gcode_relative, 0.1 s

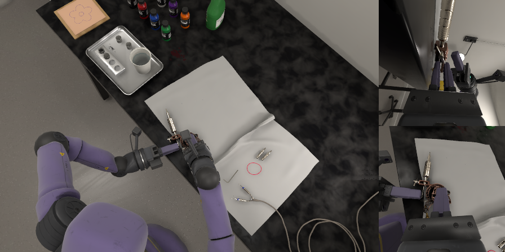R 436 181 58, 36 74 -57, 93 -22 31, 0. L 385 203 20, 93 -37 -2, 2 2 100, 7. Camera 222 -39 1034, 23 25 -94, 75 -67 1

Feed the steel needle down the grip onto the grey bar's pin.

T1 G91 G1 X0.0 Y0.0 Z0.0 A0.0 B0.0 C0.0 S0.3
T2 G91 G1 X0.6 Y-0.4 Z-0.3 A0.0 B0.0 C0.0 S8.4
